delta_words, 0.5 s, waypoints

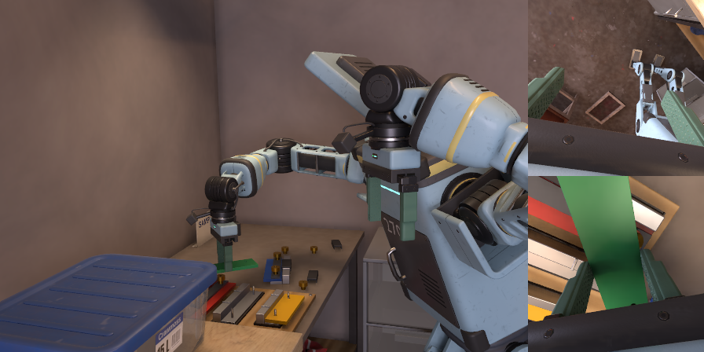R -124 490 1411, 0 100 0, -35 0 94, 54. L 190 225 816, 1 100 -1, -20 1 98, 110. Base. Camera 589, -1 17 98, 100 3 0

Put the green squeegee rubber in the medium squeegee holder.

R right 50 down 9 near 73 ccw 47 close 10 L right 0 B500500500
